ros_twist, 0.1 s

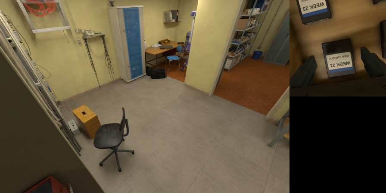R 486 115 72, 24 15 -96, 55 -83 0, 94. Base. Camera -3540 1547 1330, 81 -1 -59, -5 -100 -5

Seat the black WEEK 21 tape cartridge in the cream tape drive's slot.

twist: {linear: {x: -0.010, y: -0.002, z: -0.087}, angular: {x: 0.00, y: 0.00, z: 0.00}}
gripper: {position: 0.091}
cmd_vel: {linear: {x: 0.000, y: 0.000}, angular: {z: 0.00}}
